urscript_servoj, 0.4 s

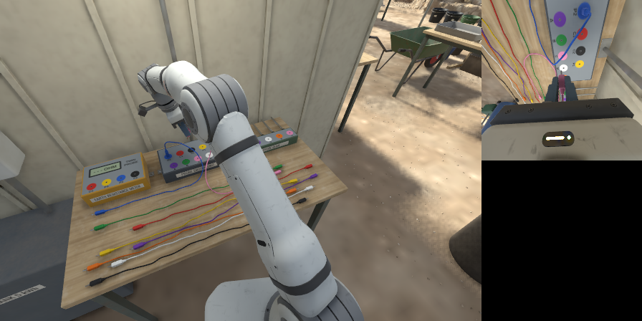R joints -30 45 64 -15 74 107, 661 285 220, 9 -24 -97, 95 31 1, 12. Torso joints 500. Base. Camera 4 142 732, 69 -7 -72, -9 -100 0
servoj([-0.5298, 0.7931, 1.1178, -0.2694, 1.2891, 1.8650])
rq_move(227)
set_torso([0.500])
set_base([0.000, 0.000, 0.0000])

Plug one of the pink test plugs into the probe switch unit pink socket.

servoj([-0.5648, 0.9275, 1.1444, -0.4658, 1.2210, 2.0065])
rq_move(254)
set_base([0.000, 0.000, 0.0001])
